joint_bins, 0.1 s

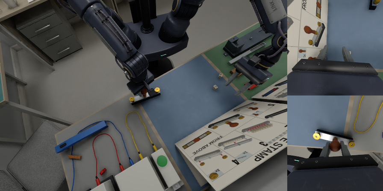R joints -19 31 0 102 -23 56 5, 443 -107 84, 0 0 -100, 47 -88 0, 34. L joints -8 29 -32 87 -147 -60 -114, 541 266 133, 26 -46 -85, -95 -26 -15, 48. Torso joints 438. Camera 734 -87 705, -40 -3 -92, 18 98 -12

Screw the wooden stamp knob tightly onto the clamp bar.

124 128 123 128 131 127 149 52 128 128 128 128 128 128 128 111 128
